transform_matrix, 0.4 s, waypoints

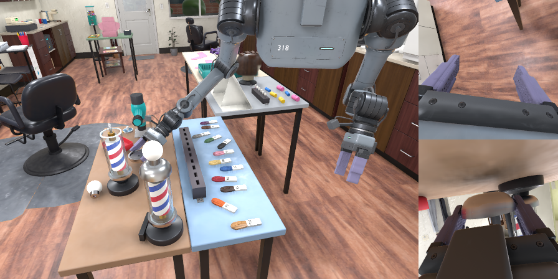R 181 -614 52, 71 -52 -47, 60 80 1, 85. L 326 138 163, 42 -20 -88, -90 -5 -42, 94. Camera 1006 -120 641, -85 -19 -50, -21 98 -2
right matrix: -0.374 0.595 0.711 0.181 0.292 0.803 -0.519 -0.614 -0.880 0.013 -0.474 0.052; gripper: 0.085
left matrix: -0.042 -0.904 0.425 0.326 -0.979 -0.047 -0.199 0.138 0.200 -0.424 -0.883 0.163; gripper: 0.094

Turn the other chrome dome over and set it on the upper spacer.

right matrix: -0.191 0.543 0.818 0.195 0.609 0.719 -0.335 -0.612 -0.770 0.434 -0.468 0.149; gripper: 0.079
left matrix: -0.041 -0.905 0.424 0.326 -0.979 -0.048 -0.198 0.137 0.200 -0.423 -0.884 0.163
